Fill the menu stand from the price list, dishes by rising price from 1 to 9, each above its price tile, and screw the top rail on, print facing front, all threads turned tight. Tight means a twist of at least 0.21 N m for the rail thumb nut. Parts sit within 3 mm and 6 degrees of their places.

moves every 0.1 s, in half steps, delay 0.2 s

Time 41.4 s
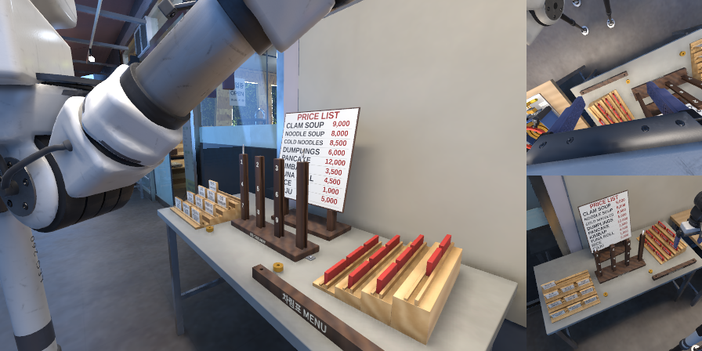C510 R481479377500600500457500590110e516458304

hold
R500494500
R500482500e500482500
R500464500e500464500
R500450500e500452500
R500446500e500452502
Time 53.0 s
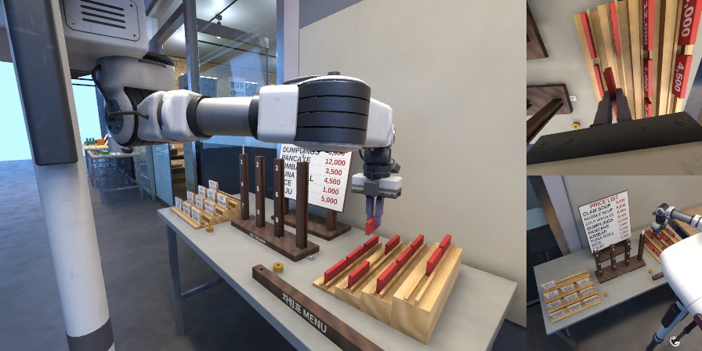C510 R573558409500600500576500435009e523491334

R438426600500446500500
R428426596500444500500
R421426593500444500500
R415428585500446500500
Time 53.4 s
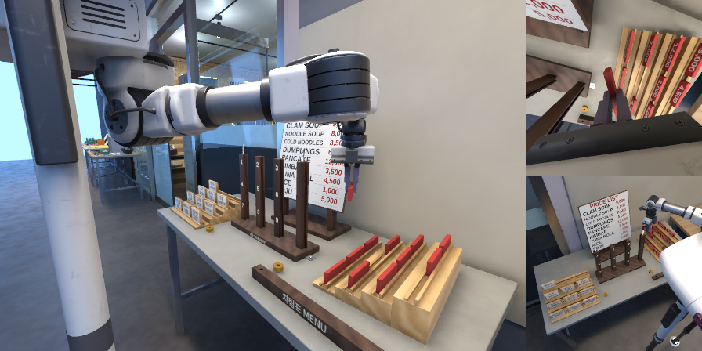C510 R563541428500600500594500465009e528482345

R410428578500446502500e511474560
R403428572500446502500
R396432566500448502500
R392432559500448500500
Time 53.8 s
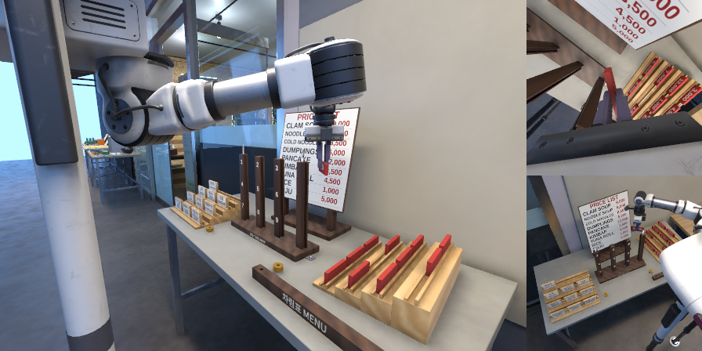C510 R546526445500600500600500503009e530475357

R389434552500450500500
R393438547500452500500
R400444542500458502500
R425456532500468502500
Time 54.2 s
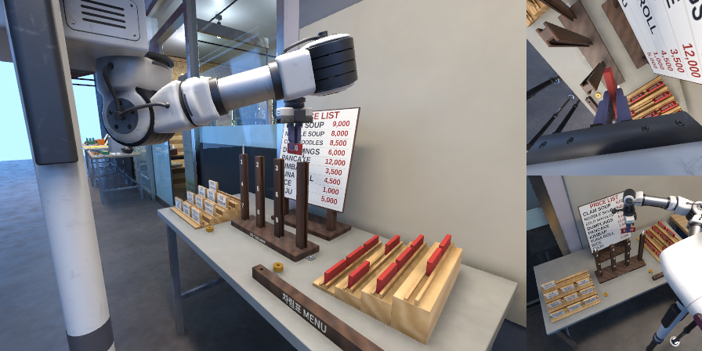C510 R525512457500600500592500538009e530468369

R452472520500478502500
R479488510
R493496503
hold
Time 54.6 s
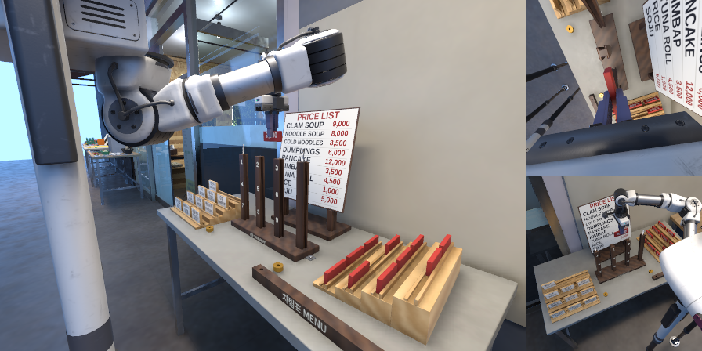C510 R509503463500600500581500559009e529464378

hold
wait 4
R498510501
R498522501
R495540503
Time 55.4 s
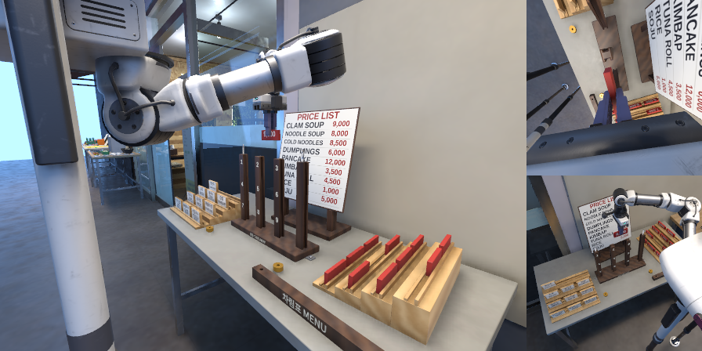C510 R508502464500600500580500560009e529463379

R493552503
R493548503
R496534501
hold
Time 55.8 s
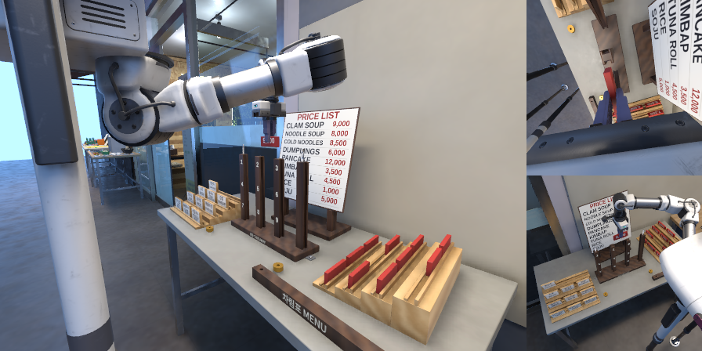C510 R507509464500600500580500560009e530466379

R500506500
hold
hold
hold
hold
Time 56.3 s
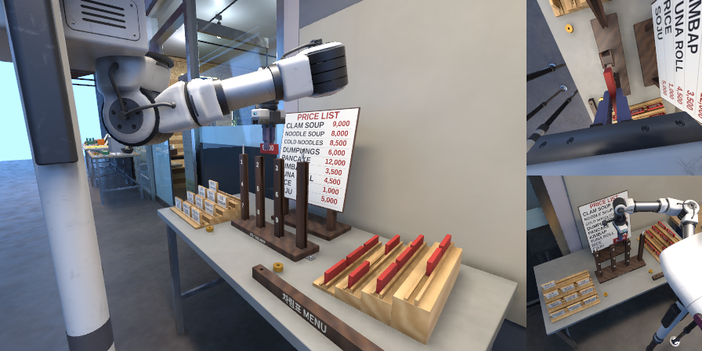C510 R506514464500600500580500560009e530469379

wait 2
R500506500495502495500
R500512502488502491500
R500516502488500491500
R500518502493500494500
R498518501
R497518503502500500500
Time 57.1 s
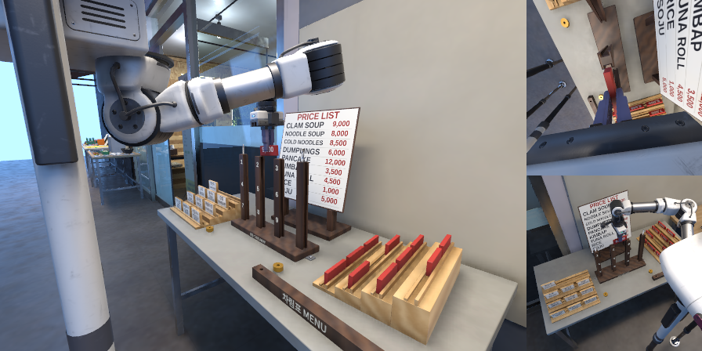C510 R506516465504600494580500560009e530467383

R499526504509500506500
R502534499514500509500
R502542499510500509500
R500540500
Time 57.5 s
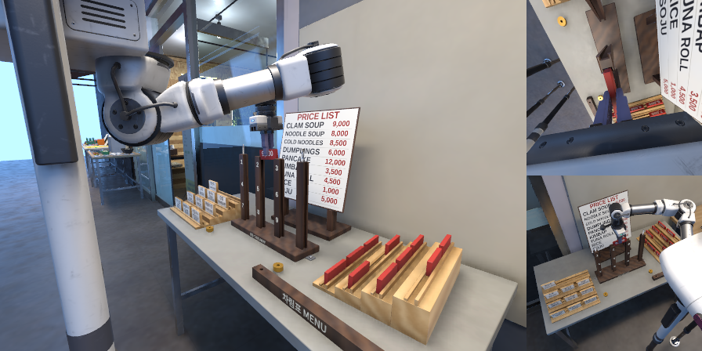C510 R506520465504600495580500560009e530469382

R500526500
hold
hold
hold
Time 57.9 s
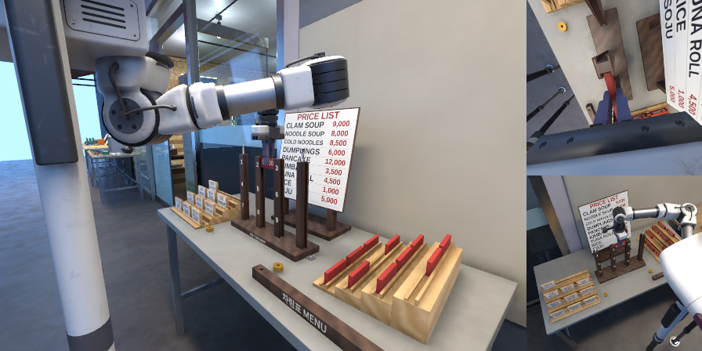C510 R506527465500600499580500560009e532474379

hold
R500502502505500495509
R500506502509500490500
R501512502512500484500
R504518501515500479500
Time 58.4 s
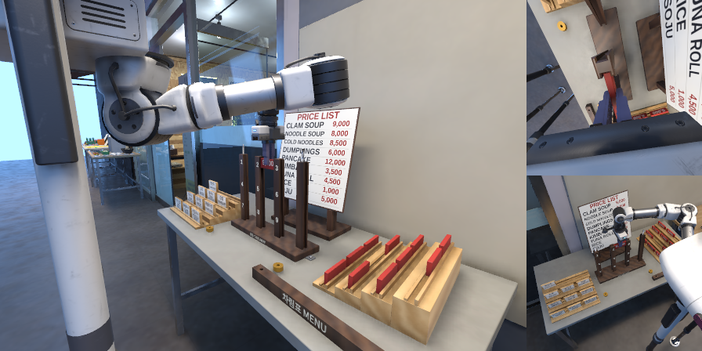C510 R506527465501600500580499560009e532474379

R506522501518500475509
R506522501518500473500
R505522503518500473509
R505526503518500473500e500504490
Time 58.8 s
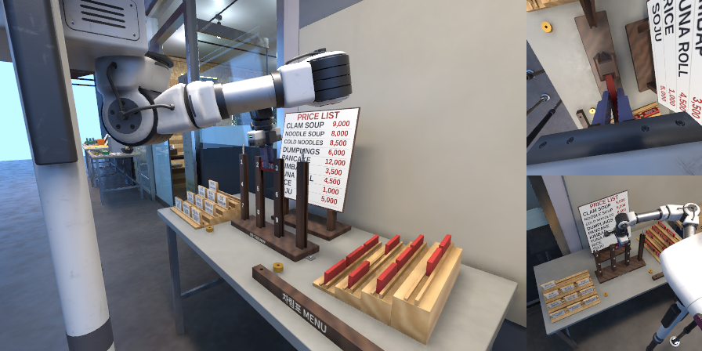C510 R506530465514598511579482559013e532473375

R505540503515500479509e504518493
R505560503512500484500
R506582501506500491509
R506594501
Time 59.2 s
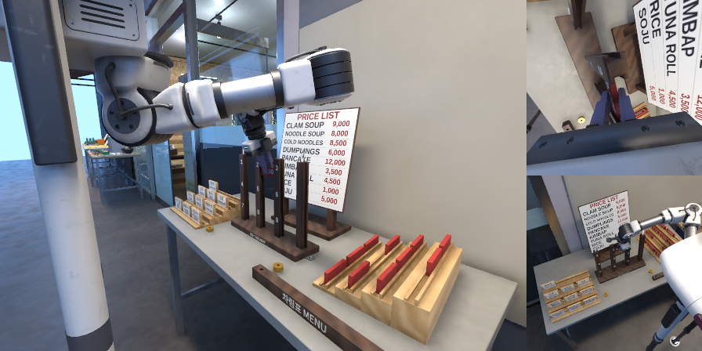C510 R507534465529593521575464556016e532474373

R506602501
R505602503
R505602503
R505602503
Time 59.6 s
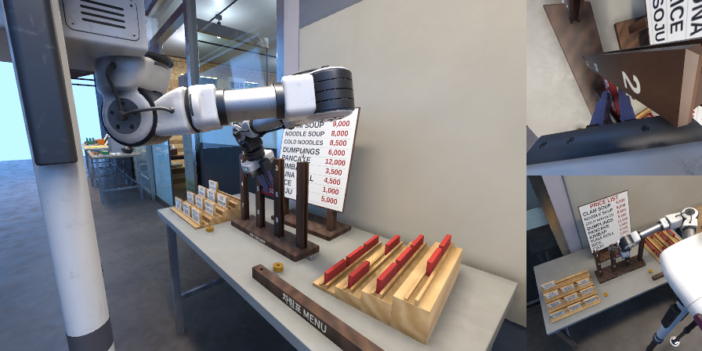C510 R507552465533591525573459555016e533482375

R506604501
R508600502
R508582502
R506558501
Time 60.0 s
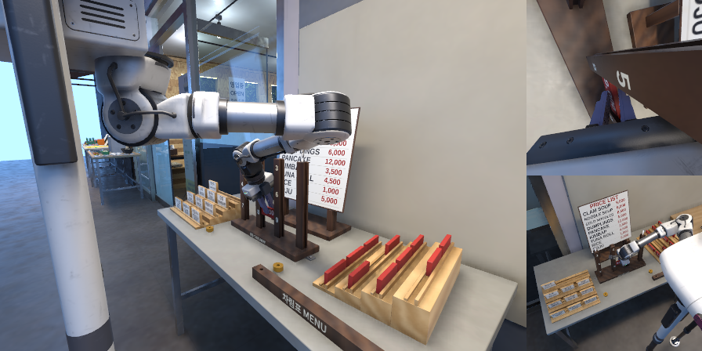C510 R506572465533591525573458555016e533493377

R506532501
hold
hold
hold
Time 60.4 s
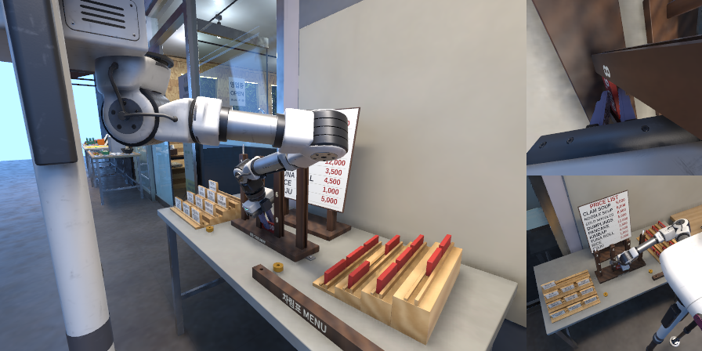C510 R506584465533591525573458555016e532500378

R505504503500500498514
hold
hold
hold
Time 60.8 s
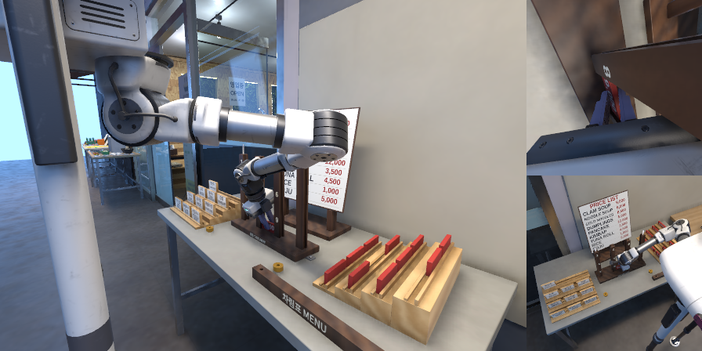C510 R506584465534591525573458555017e532501378

hold
hold
hold
hold
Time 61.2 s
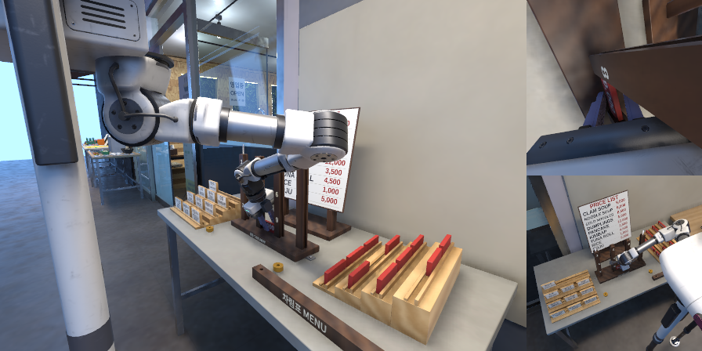C510 R507585466534591525572458554031e532501379

R500484500
R500462500
R500426500
R498398500
R500374500
R500366500
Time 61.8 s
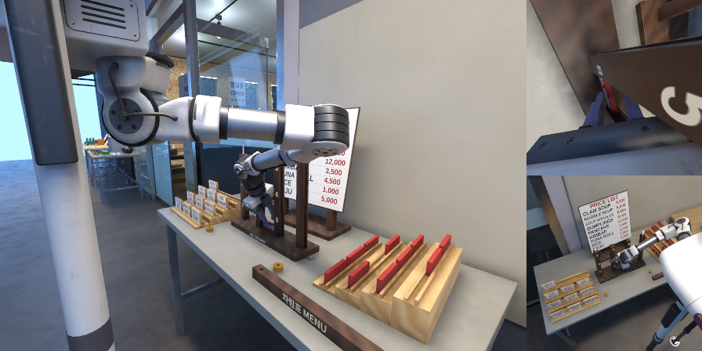C510 R507577466534591525572458554031e533496378

R500362502e495428485
R498362501500502502500e493434486
R500364502497502505500e491436488
R500368500491500510500e489440493
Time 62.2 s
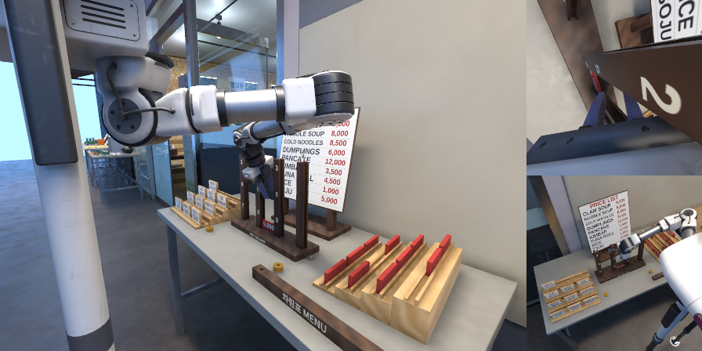C510 R507551465534591525572458554031e533481374

R498386500485500521500
R498404500479500530500
R502418499475504535500
R512428493475508535500
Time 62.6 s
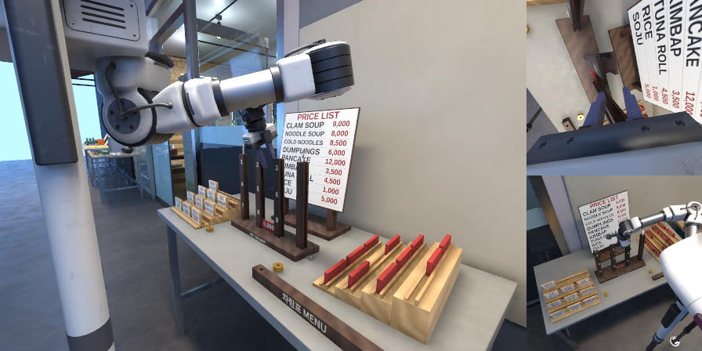C510 R507528465530593522574463556031e531470373

R548462480481526530500
R586500467488542524500
R612538458495554513500
R618556451497558503500
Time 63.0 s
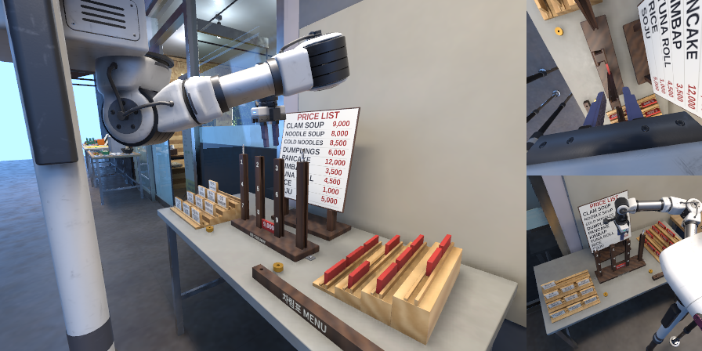C510 R511511464505600503584494554031e530466375

R613566446498560500500
R606566440500562498500
R600568431500562498500
R594570423500564498500
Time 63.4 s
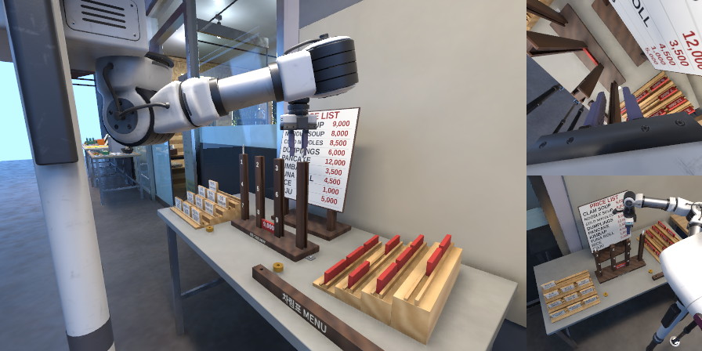C510 R533521455499600500598501517031e531471365

R583572415500564500500
R575572409500564500500
R562576401500562498500e482542428
R552582401500560498500
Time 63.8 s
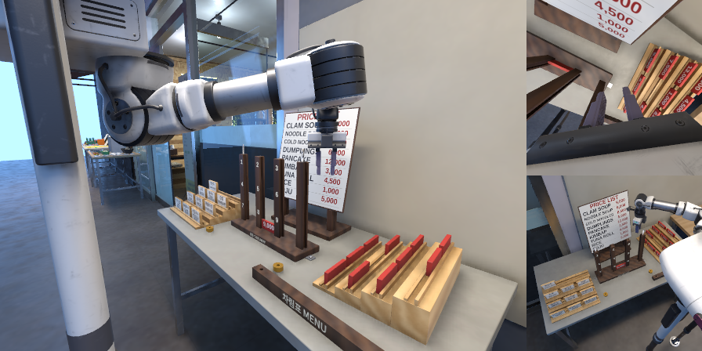C510 R550533442500600500598500479031e529477353

R538598414500550500500
R530612433500538500500
R519620455500526500500
R511614472500516498500
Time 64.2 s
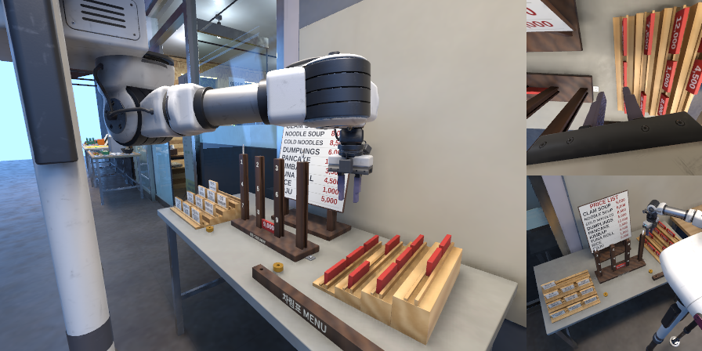C510 R563552421500600500578500437031e526486339

R505588489
R503556497
R500526500500500500500
hold
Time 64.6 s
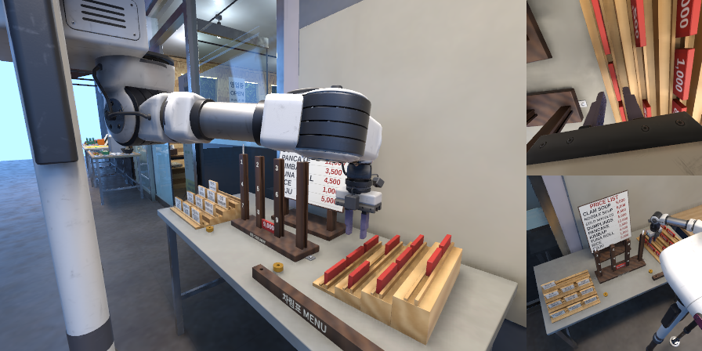C510 R565574415500600500569500427031e524497336

hold
hold
hold
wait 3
R502510500
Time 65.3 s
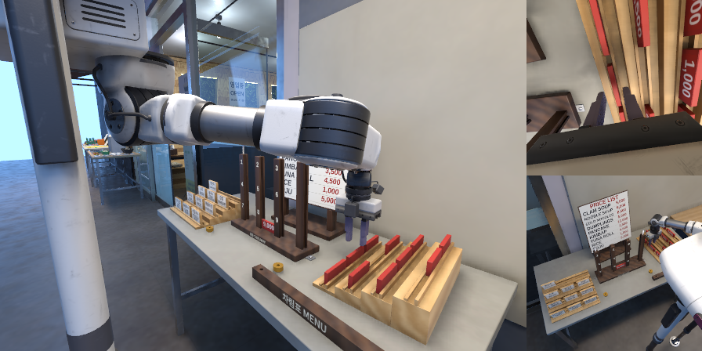C510 R565577415500600500569500427031e524498337

R502522499
R500540498
R500548498
R500544500
R500532500
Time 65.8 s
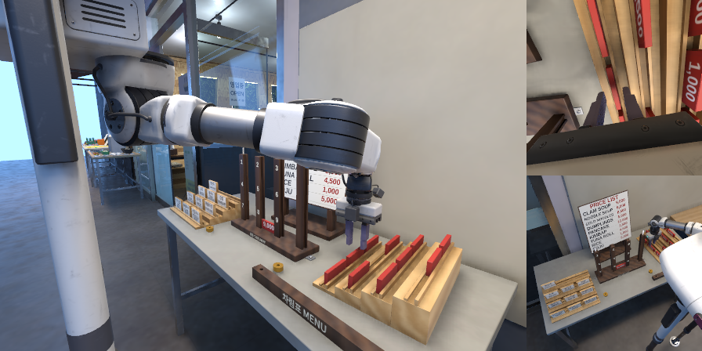C510 R566581414500600500569500427031e524500337

R500518500
hold
hold
hold
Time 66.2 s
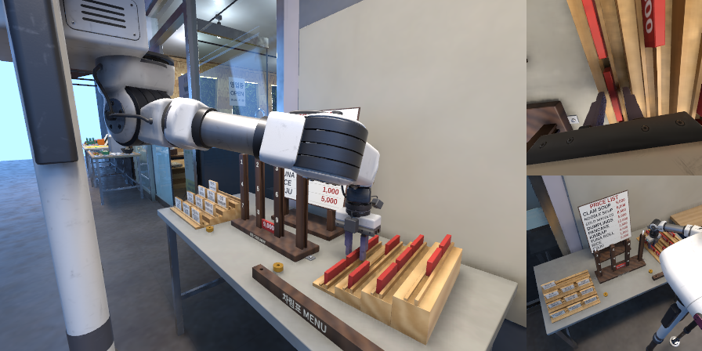C510 R565588414500600500569500427031e524504338

R500498500500500500469
hold
hold
hold
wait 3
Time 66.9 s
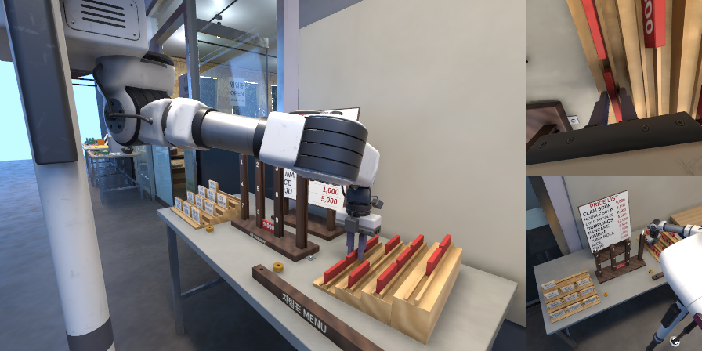C510 R566588415500600500569500427012e524504338

hold
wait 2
R500486500
R497468503500498500500
R489442522500490500500
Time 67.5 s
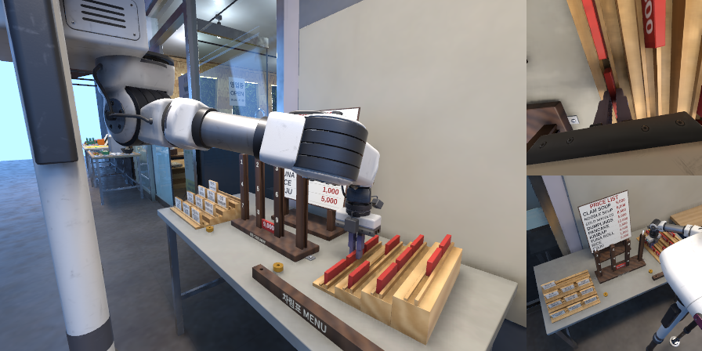C510 R566588415500600500569500427009e524504338

R475424546498480500500
R464416574498468500500
R455416588500462500500e523462551
R451418595500458502500e523466559
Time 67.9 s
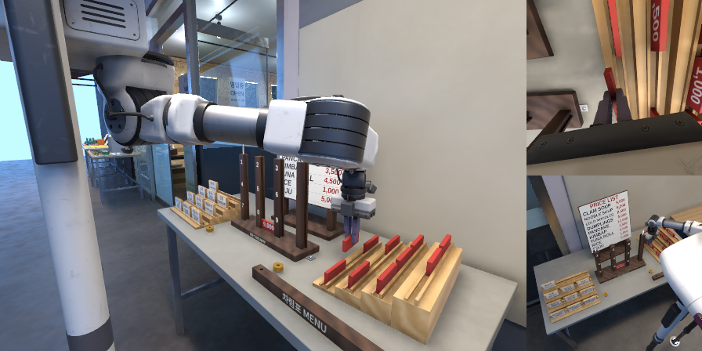C510 R562576420500600500575500434009e525498339

R451416595500458500500e522466565
R448416593500458500500
R442416589500458500500
R437418584500456502500
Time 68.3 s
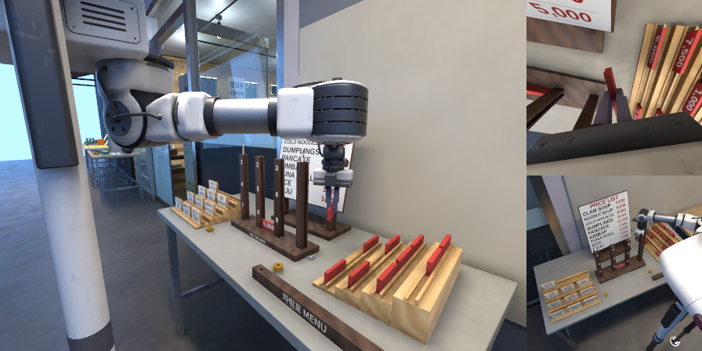C510 R553559439500600500591499458009e530491351

R433416583500456502500
R429416578500458500500
R423418575500458500500
R418418569502458500500
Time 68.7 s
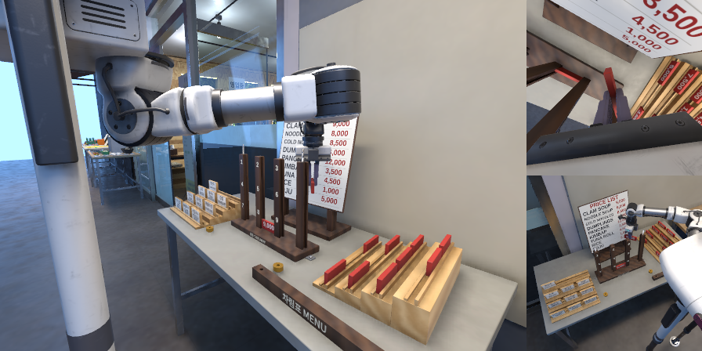C510 R540542456500600499599500487009e532482364

R415420564500458502500
R410420559500460500500
R405422556500460500500
R404422552500460500500
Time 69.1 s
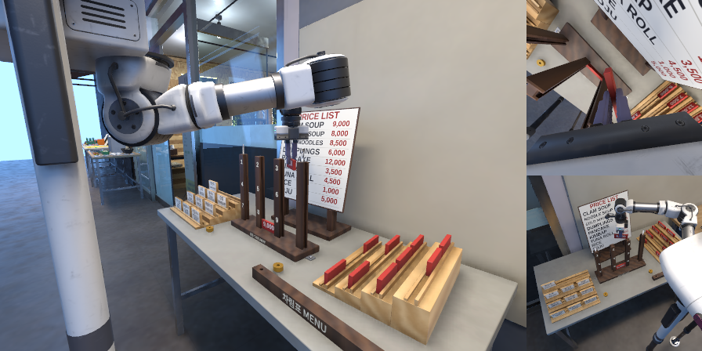C510 R524525469500600500599500517009e532474378

R402422549500460502500
R402422551500462502500
R405434548500462500500
R423484538500470500500
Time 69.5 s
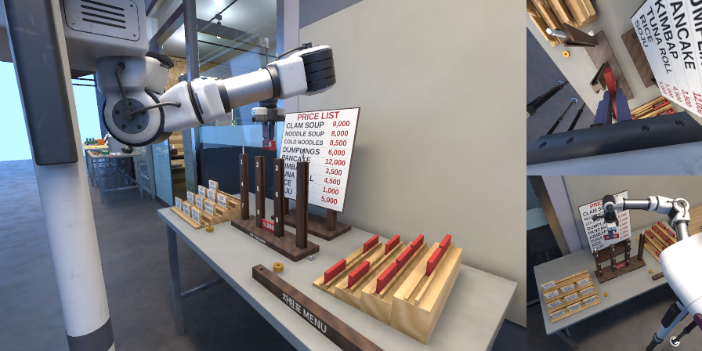C510 R504510479500600500590500543009e528466392

R449538525500480500500
R478560513502490500500
R493550504
R500526500
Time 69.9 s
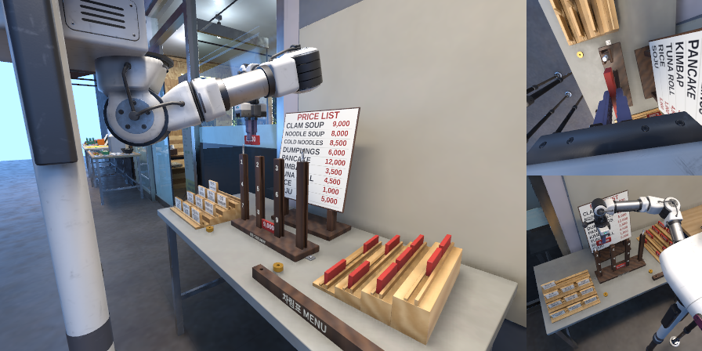C510 R491507486500600499581500558009e524463404

hold
hold
hold
hold
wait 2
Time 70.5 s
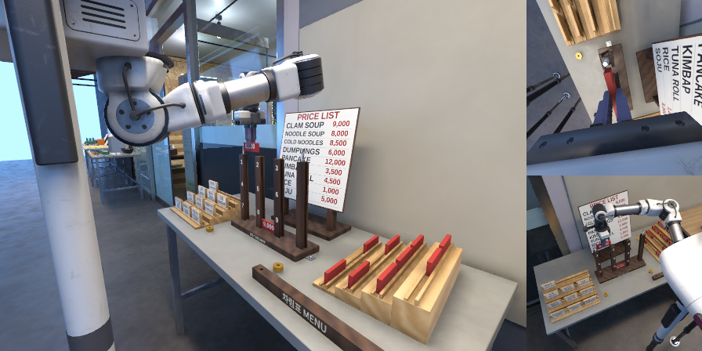C510 R490514486500600500580500560009e525466404

R498506501505500505500
R497512503510500509500e512526484
R498518501510500509500e515534481
R500518500507500506500e509522486
R503516497e507514489
R503518495498500500500
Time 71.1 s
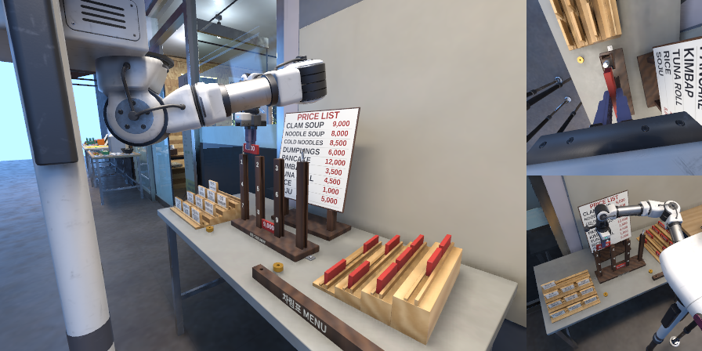C510 R490516487496600505580500560009e527470401

R500526498491500494500
R500536502486500489500
R500542502
R500538502
